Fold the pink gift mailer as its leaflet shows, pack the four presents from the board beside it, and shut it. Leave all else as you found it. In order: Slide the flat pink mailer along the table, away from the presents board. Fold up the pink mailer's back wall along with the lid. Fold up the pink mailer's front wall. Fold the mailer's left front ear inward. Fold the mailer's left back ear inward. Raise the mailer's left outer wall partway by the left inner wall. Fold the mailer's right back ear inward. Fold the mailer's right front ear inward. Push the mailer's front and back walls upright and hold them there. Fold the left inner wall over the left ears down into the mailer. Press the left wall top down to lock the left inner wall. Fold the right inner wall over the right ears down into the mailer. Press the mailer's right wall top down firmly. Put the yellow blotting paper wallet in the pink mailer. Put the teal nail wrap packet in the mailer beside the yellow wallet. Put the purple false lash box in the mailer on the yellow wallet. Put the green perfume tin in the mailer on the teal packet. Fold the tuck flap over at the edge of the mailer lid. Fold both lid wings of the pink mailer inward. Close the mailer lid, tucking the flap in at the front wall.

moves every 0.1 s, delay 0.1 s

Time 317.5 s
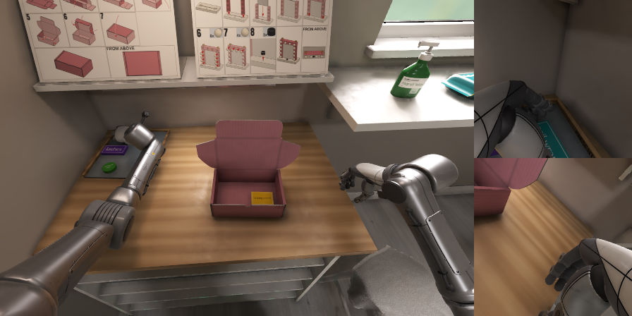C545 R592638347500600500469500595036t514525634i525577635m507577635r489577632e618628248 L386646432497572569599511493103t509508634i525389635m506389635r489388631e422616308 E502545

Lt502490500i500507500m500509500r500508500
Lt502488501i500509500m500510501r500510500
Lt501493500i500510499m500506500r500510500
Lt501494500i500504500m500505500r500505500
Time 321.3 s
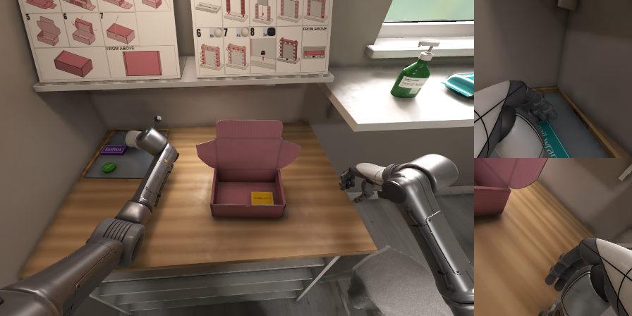C545 R592638347500600500469500595036t514525634i525577635m507577635r489577632e618628248 L399645424497572569599512493076t511495634i525407636m507399636r489395631e428624300 E502545

Li500501500
Lt500501500i500498500m500498500r500499500
Lm500498500r500498500
Lt499505500i500494500m500495500r501495500
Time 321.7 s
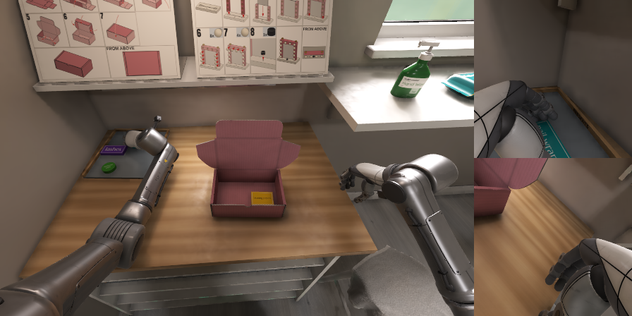C545 R592638347500600500469500595036t514525634i525577635m507577635r489577632e618628248 L399645424497572569599512493078t511497634i525408636m507397636r488394631e428624300 E502545

Lt499507500i500488500m500492500r500492499
L500500499t498510500i500488500m499490499r500489497
Lt499508500i500490500m499491498r500491497
Li500493500m499496499r500495498
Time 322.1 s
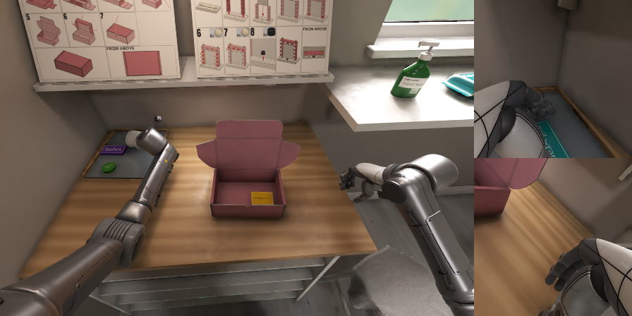C545 R592638347500600500469500595036t514525634i525577635m507577635r489577632e618628248 L399645424497572569599512493097t509505634i525395636m507388635r488384630e428624300 E502545

Lt500503499i500495499r501500500
Lm500502501r500502501
Lt500502499m500503501r500503501
Lm500503501r500503501
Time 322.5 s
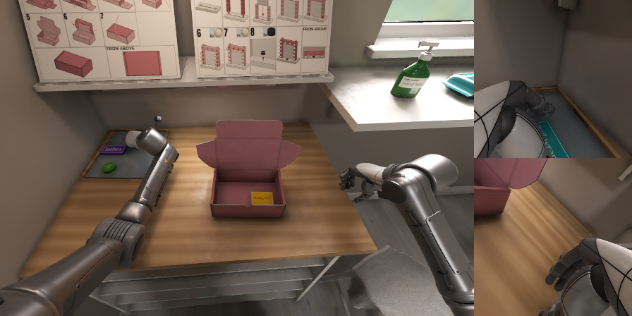C545 R592638347500600500469500595036t514525634i525577635m507577635r489577632e618628248 L399646424497572569599511493103t509508633i525393636m506386635r489383629e428624300 E502545

Lr500503502
L500496500r500503502
L500488499r500503501
L499481499
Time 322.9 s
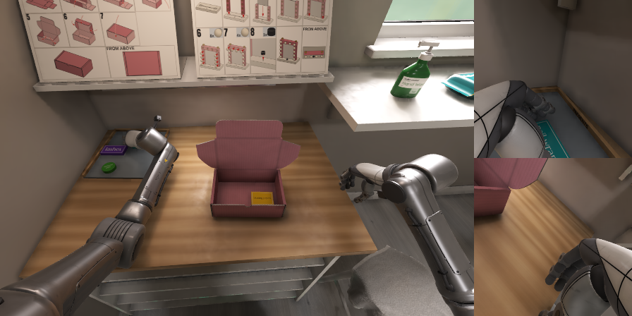C545 R592638347500600500469500595036t514525634i525577635m507577635r489577632e618628248 L399645424497572569599511493102t509510633i524394637m506389636r489386631e428624300 E502545

L499479499t500499501e497495505
L499483499e497495505
Le499497503
hold
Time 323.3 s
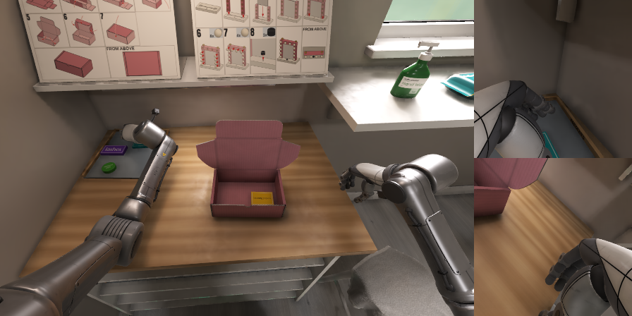C545 R592638347500600500469500595036t514525634i525577635m507577635r489577632e618628248 L399638424497572569599512493102t509509633i524394637m506389636r489388631e427623301 E502545

hold
L500499499
hold
hold
L500498499
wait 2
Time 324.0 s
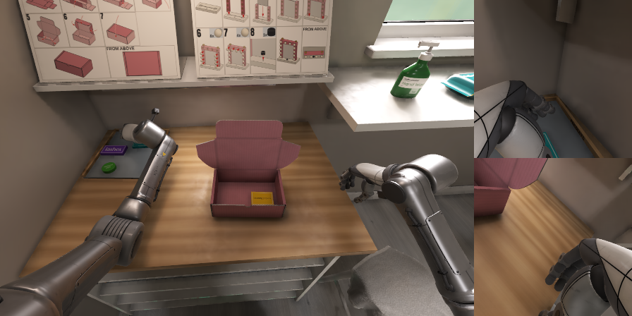C545 R592638347500600500469500595036t514525634i525577635m507577635r489577632e618628248 L399637424497572569599512493101t509509633i524394637m506389636r489388631e427623301 E502545

hold
L500486488497506502500t501496500i500497499m500503500r500504500
L500475479493513505500t501493500i500501499m500506500r500507500
L499478481489520508500t502490500i500504499m500509500r500510500
L499490489487525509500t502490500i501505499m500511500r500511500e471499492
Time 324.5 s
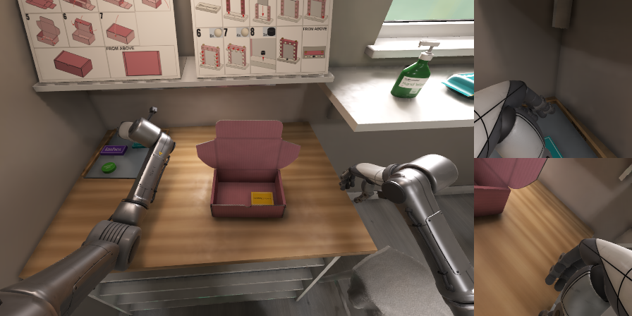C545 R592638347500600500469500595036t514525634i525577635m507577635r489577632e617628248 L399633420500575566598514483095t510505634i524395637m506391635r489392631e425625298 E502545

L499496495486527510500t502489500m500511500r500511500e466494495
L499498495486527510500t501494500i500504499m500511500r500511500
L500497495486527510500t501494500i500507499m500505500r500505500
L500496495486527509500t501496500i500509499m500505500r500504500
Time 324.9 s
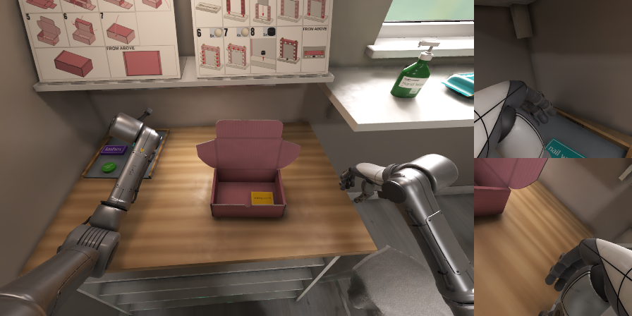C545 R593638347500600500469500595036t514525634i525577635m507577635r489577632e618628248 L400630416509587548582521446074t512492634i525401636m506405635r489406631e412624295 E502545

L500496495486527509500t501490500i500502500r500501500
L500497495486527509500t500499500i500501500m500501500
L501497496486527510500t500499500i500501500m500501500
L501497496486527510500t500503500i500503500
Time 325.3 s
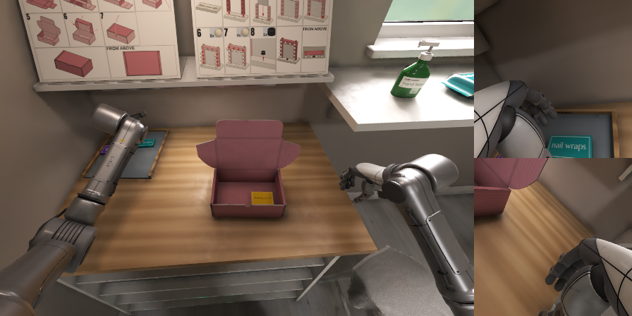C545 R593638347500600500469500595036t514525634i525577635m507577635r489577632e618628248 L400630414511596525552516416062t513485634i525406635m506409636r489409631e401617297 E502545

L501496495486527509500
L501497495487525509500
L501498497492516505500i500501500
L500498498497506502500
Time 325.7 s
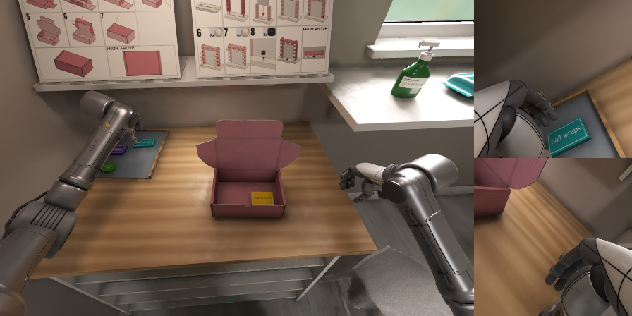C545 R593638347500600500469500595036t514525634i525577635m507577635r489577632e618628248 L401630411501600503515503401062t512488634i525409635m506410636r489409631e393607301 E502545

L500499498499501500500
hold
hold
L497519515
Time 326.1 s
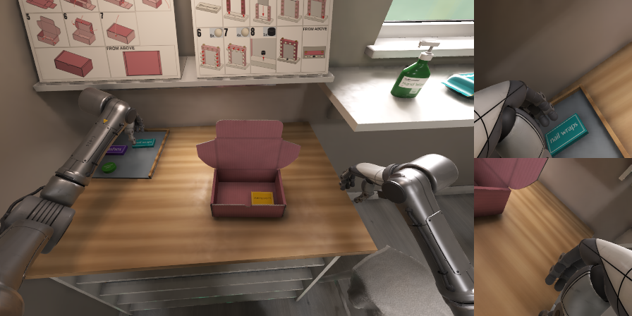C545 R593638347500600500469500595036t514525634i525577635m507577635r489577632e618628248 L401630411500600500509500400062t512488634i525410635m506410636r489409631e392605302 E502545

L494538529
L494538528
L496525518
L498516508
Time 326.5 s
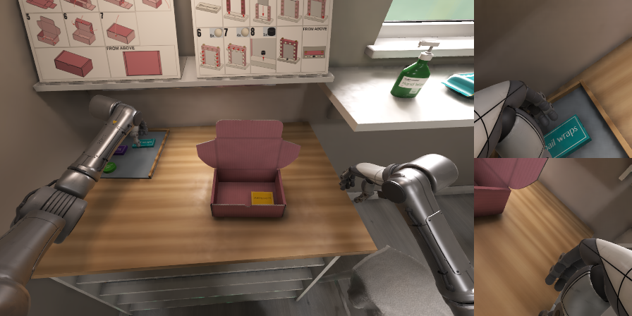C545 R593638347500600500469500595036t514525634i525577635m507577635r489577632e618628248 L399641419500600499509499400062t512488634i525410635m506410636r489409631e398603307 E502545

L499514501
L500509499
hold
hold
